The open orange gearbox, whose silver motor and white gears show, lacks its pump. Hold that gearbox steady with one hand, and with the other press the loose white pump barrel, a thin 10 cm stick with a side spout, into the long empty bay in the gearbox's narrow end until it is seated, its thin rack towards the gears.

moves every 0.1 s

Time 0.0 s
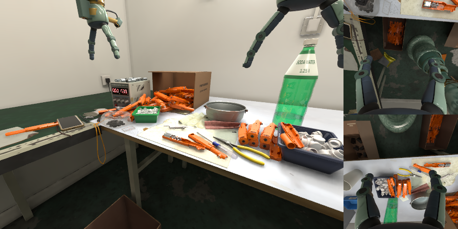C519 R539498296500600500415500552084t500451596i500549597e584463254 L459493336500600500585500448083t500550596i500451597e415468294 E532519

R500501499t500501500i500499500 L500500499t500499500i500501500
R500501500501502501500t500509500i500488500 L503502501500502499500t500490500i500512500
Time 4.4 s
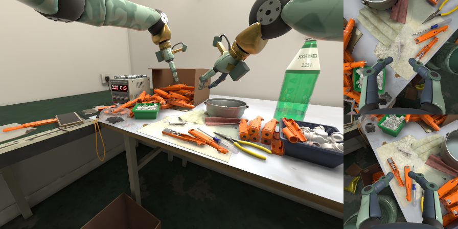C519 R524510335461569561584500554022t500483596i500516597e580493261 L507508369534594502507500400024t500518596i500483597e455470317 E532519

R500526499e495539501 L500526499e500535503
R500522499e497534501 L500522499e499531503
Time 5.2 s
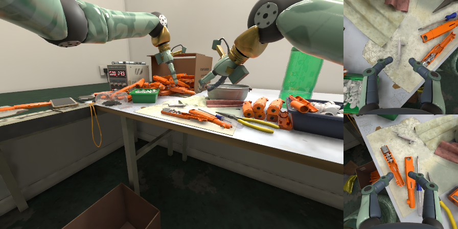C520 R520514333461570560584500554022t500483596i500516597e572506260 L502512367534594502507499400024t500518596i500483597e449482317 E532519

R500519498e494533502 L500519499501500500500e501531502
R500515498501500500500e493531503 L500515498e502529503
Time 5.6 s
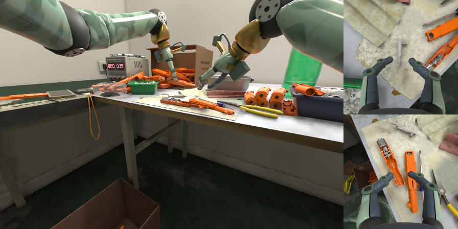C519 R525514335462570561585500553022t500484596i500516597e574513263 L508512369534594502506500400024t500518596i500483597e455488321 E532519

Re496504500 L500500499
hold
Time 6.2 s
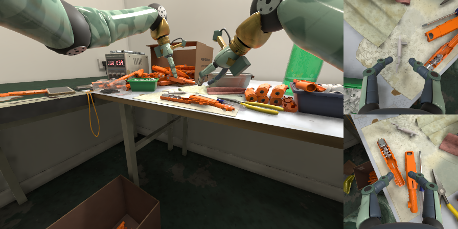C520 R525513335462570561585500553022t500483596i500516597e573513263 L508511369534594502506500400024t500518596i500483597e455488321 E532521

hold
hold
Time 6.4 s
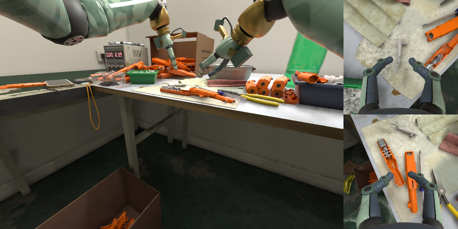C523 R525512335462570561585500553022t500483596i500516597e573512263 L508510369534594502506500400024t500518596i500483597e455487321 E532523

hold
hold
L501505499
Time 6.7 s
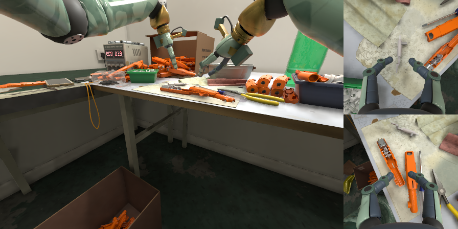C523 R525512335462570561585500553022t500483596i500516597e573512263 L508510369534594502506500400024t500518596i500483597e455486321 E532523

L503510500
L505516501
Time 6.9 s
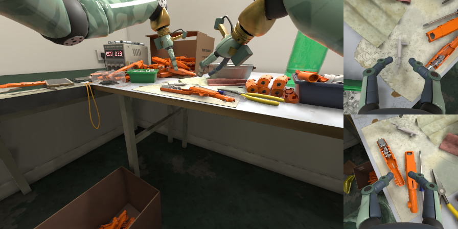C523 R525512335462570561585500553022t500483596i500516597e573512263 L508512370534594502506500400024t500518596i500483597e456487321 E532523

L506520501501499500500
L506522500
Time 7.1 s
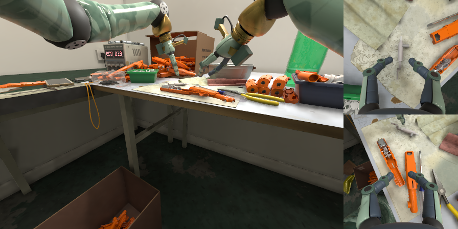C523 R525512335462570561585500553022t500483596i500516597e573512263 L510516370534594502506500400024t500518596i500483597e456489321 E532523

L505522500
L503518500
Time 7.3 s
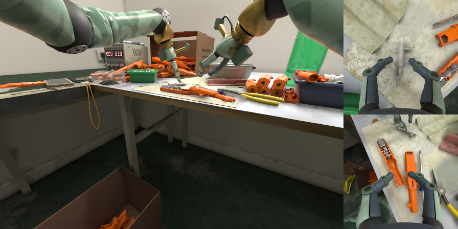C523 R525512335462570561585500553022t500483596i500516597e573512263 L511520370534594503506501400024t500518596i500483597e457491321 E532523

L501512499
L500506499
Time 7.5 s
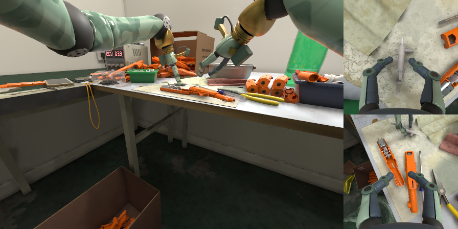C523 R525512335462570561585500553022t500483596i500516597e573512263 L511524370534594503507501400024t500518596i500483597e457492320 E532523

L500502499
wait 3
Lt500495500i500505500
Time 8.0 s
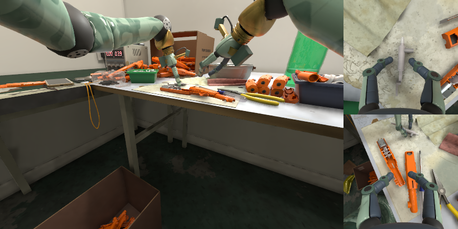C523 R525512335462570561585500553022t500483596i500516597e573512263 L511524371534594503507501400024t500518596i500483597e457492320 E532523

hold
hold
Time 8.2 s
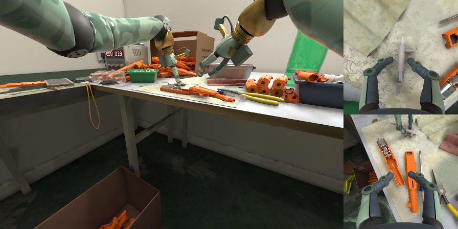C523 R525512335462570561585500553022t500483596i500516597e573512263 L511524371534594503507501400019t500515596i500484597e457492320 E532523

Lt500495500i500506500
Lt500495500i500506500
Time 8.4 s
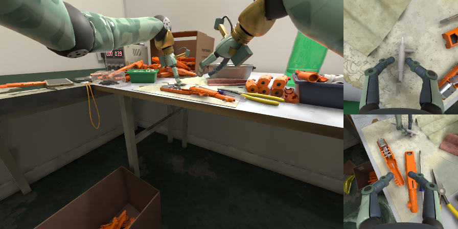C523 R525512335462570561585500553022t500483596i500516597e573512263 L511524371534594503507501400016t500512596i500486597e457492320 E532523

hold
Lt500495500i500506499
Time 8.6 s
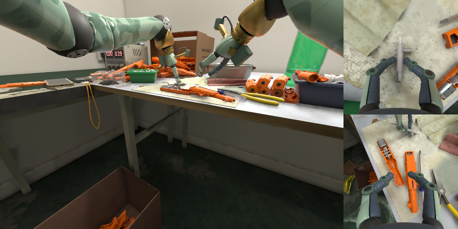C523 R525512335462570561585500553022t500483596i500516597e573512263 L511524371534594503507501400010t500509596i500488597e457492320 E532523

Lt500495500i500506499
Lt500497500i500504499
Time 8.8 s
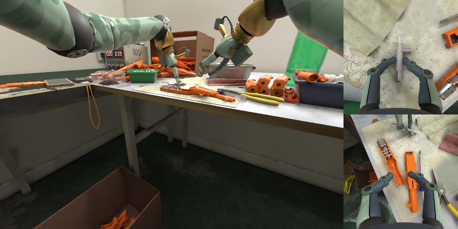C523 R525512335462570561585500553022t500483596i500516597e573512263 L511524371534594503507501400008t500508597i500489597e457492320 E532523

Lt500497498i500508497
L500501499t500493496i500514494
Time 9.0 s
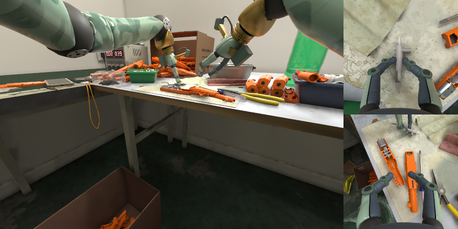C523 R525512335462570561585500553022t500483596i500516597e573512263 L511524371534594503507501400007t500507597i500489597e457492321 E532523

Lt500490494i500518491
Lt500491496i500514494
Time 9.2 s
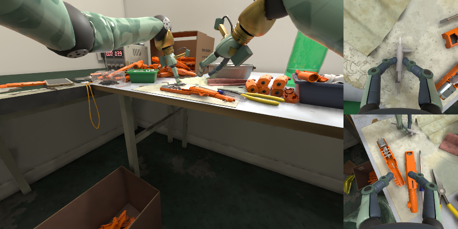C523 R525512335462570561585500553022t500483596i500516597e573512263 L511524371534594503507501400006t500507596i500490597e457492320 E532523

Lt500495498i500509497
Lt500496498i500507497
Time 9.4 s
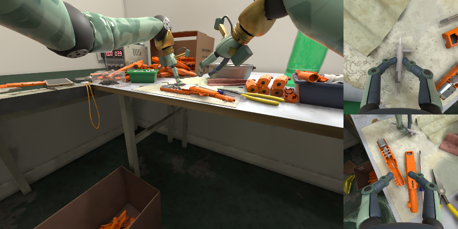C523 R525512335462570561585500553022t500483596i500516597e573512263 L511524371534594503507501400006t500507596i500490597e457492320 E532523

hold
hold
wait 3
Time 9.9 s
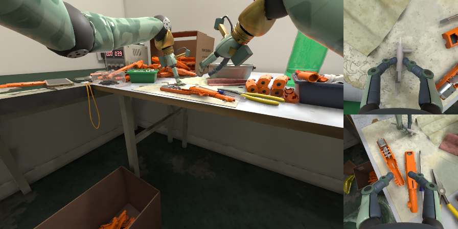C523 R525512335462570561585500553022t500483596i500516597e573512263 L511524371534594503507501400006t500508596i500490596e457492320 E532523

L500497499
L500493498500501499500
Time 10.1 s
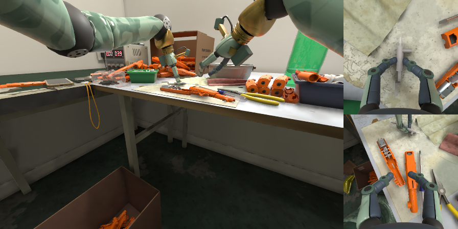C523 R525512335462570561585500553022t500483596i500516597e573512263 L511523371534594503506501400006t500508596i500490596e457492321 E532523

L500491497500504499500
L500491496500508500500
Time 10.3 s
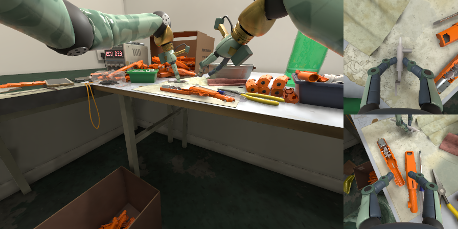C523 R525512335462570561585500553022t500483596i500516597e573512263 L511521370535594501502500400006t500508596i500490596e457492321 E532523

L500494494500513500500
L500497493500516500500
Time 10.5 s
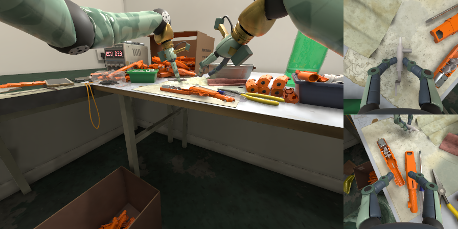C523 R525512335462570561585500553022t500483596i500516597e573512263 L511520369535594497491500400006t500508596i500490596e457491321 E532523

L501499493500517500500
L501499492500518500500
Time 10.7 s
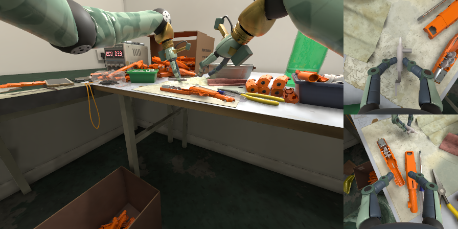C523 R525512335462570561585500553022t500483596i500516597e573512263 L511520368534594494482500402006t500508596i500490596e458491321 E532523

L500499492500518500500
L500499492500517500500
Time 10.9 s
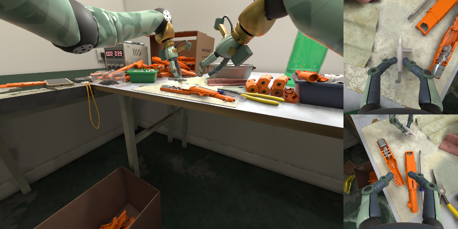C523 R525512335462570561585500553022t500483596i500516597e573512263 L511519366533594488465500406006t500508596i500490596e459491321 E532523

L500499492500517500500
L500500492500518500500
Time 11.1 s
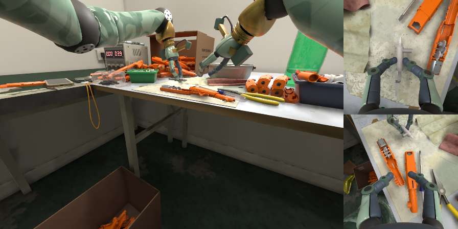C523 R525512335462570561585500553022t500483596i500516597e573512263 L511519364531594484453500412006t500508596i500490596e460490321 E532523

L501501493500518500500
L501501493500517500500
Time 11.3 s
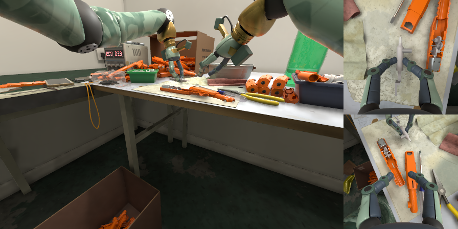C523 R525512335462570561585500553022t500483596i500516597e573512263 L511519363528594480441500419006t500508596i500490596e461490322 E532523

L500502492500517500500
L500502492500518500500
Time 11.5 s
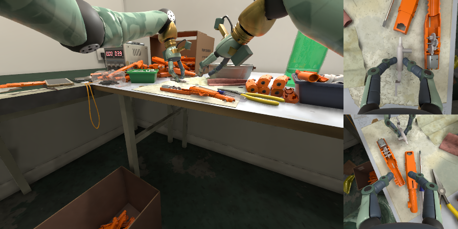C523 R525512335462570561585500553022t500483596i500516597e573512263 L511520361526594476431500427006t500508596i500490596e462490322 E532523

L501502492500518500500
L501502492500517500500
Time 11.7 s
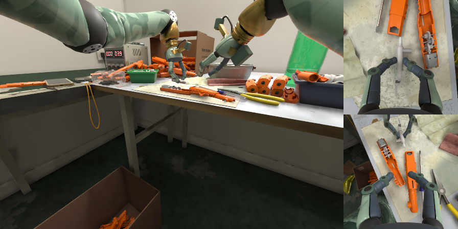C523 R525512335462570561585500553022t500483596i500516597e573512263 L511520360522594473422500438006t500508596i500490596e463490322 E532523

L500505493500514501500
L500508495501510500500
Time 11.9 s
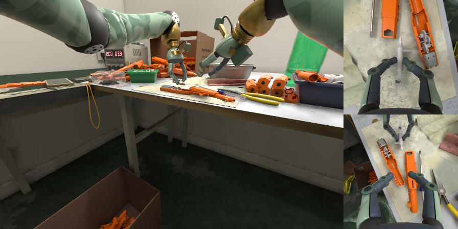C523 R525512335462570561585500553022t500483596i500516597e573512263 L511521358519594471416500445006t500508596i500490596e464491322 E532523

L500509497501506500500
L500508498500502500500
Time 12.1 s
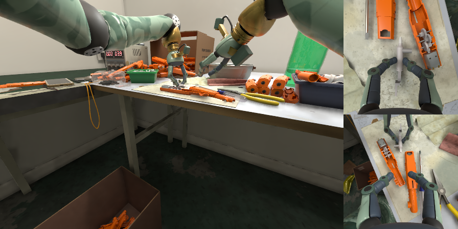C523 R525512335462570561585500553022t500483596i500516597e573512263 L511523358518594471414500449006t500508596i500490596e464491322 E532523

L500505499
L500502499
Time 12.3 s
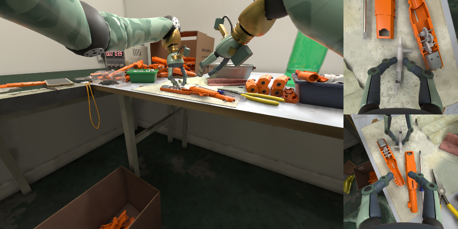C523 R525512335462570561585500553022t500483596i500516597e573512263 L511524358518594470414500448006t500508596i500490596e464492322 E532523

Lt500495498i500506498
hold
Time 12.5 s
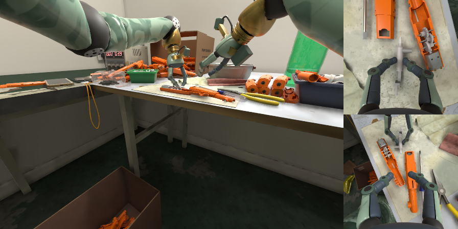C523 R525512335462570561585500553022t500483596i500516597e573512263 L511524358518594470414500448006t500508596i500490597e464492322 E532523

hold
Lt500497499i500503499
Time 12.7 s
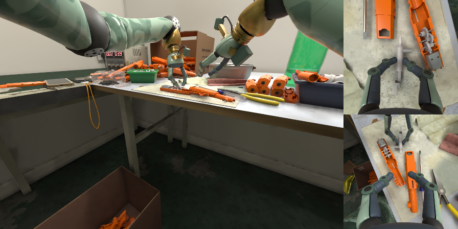C523 R525512335462570561585500553022t500483596i500516597e573512263 L511524358518594470414500448006t500507596i500490597e464492322 E532523

Lt500501500i500501500
Lt500502500i500498500
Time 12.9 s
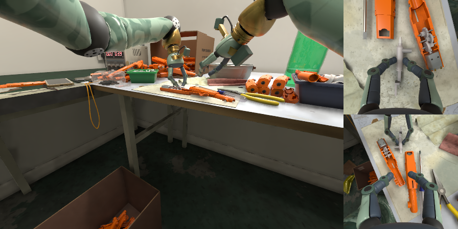C523 R525512335462570561585500553022t500483596i500516597e573512263 L511524358518594470414500448008t500508596i500489597e464492322 E532523

Lt500504500i500496500
Lt500512500i500489500
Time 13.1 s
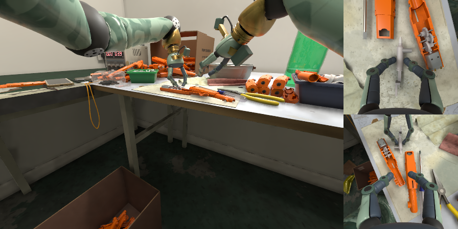C523 R525512335462570561585500553022t500483596i500516597e573512263 L511524358518594470414500448011t500510596i500488597e464492322 E532523

Lt500514500i500487500
Li500490500
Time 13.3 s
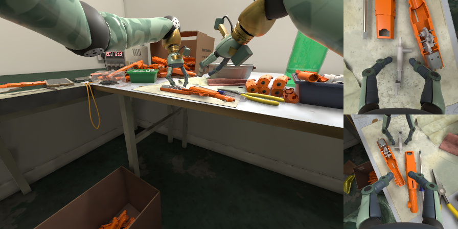C523 R525512335462570561585500553022t500483596i500516597e573512263 L511524358518594470414500448030t500521596i500480597e464492322 E532523

hold
Lt500502500i500498500
hold
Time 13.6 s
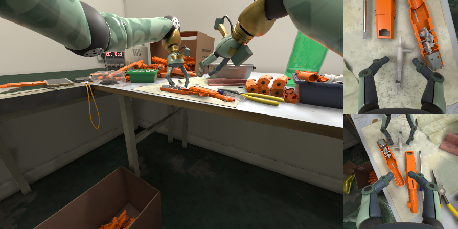C523 R525512335462570561585500553022t500483596i500516597e573512263 L511524358518594470414500448036t500523596i500477597e464492322 E532523

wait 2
L500497499
L500492499499499499500
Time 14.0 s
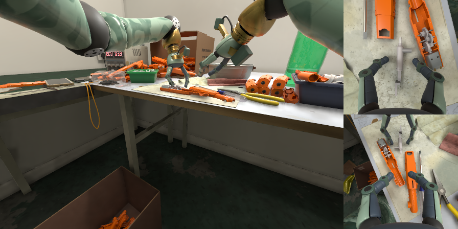C523 R525512335462570561585500553022t500483596i500516597e573512263 L511523358518594470414500448036t500524596i500476597e464492322 E532523

L499488498497497497500
L497485498495495495500
